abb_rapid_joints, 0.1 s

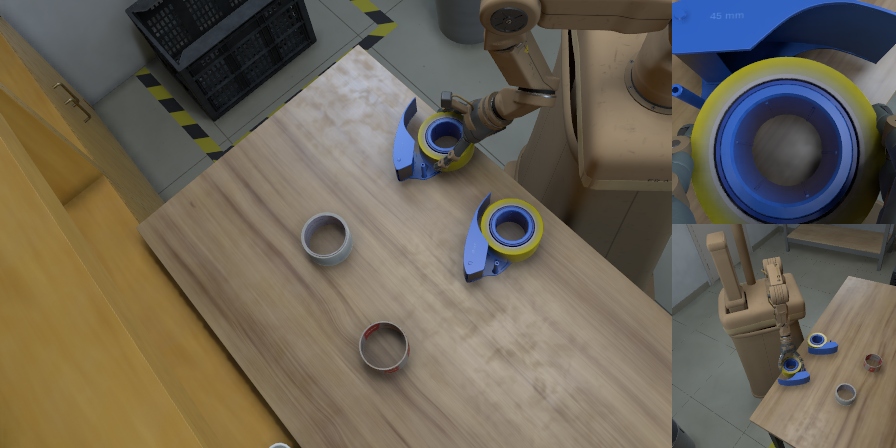R joints 94 79 124 21 -74 111, 37 -322 44, -4 -64 -77, -100 7 0, 97, tips 0 -56 123, 10 54 123, -10 57 124. Torso joints 520. Camera 606 -277 1082, -35 -20 -92, -10 98 -18
MoveAbsJ [93.7,79.1,123.7,20.9,-74.0,110.9], vmax, fine, tool0;
g_MoveTo 97.1;
Set_thumb [0.0,-56.1,123.5];
Set_index [9.7,54.0,123.3];
Set_middle [-9.7,56.9,124.0];
Set_torso [519.8];

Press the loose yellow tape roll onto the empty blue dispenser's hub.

MoveAbsJ [93.8,79.2,123.5,20.8,-74.1,110.9], vmax, fine, tool0;
g_MoveTo 82.4;
Set_thumb [0.0,-30.0,126.4];
Set_index [9.7,31.3,124.9];
Set_middle [-9.7,36.9,127.6];
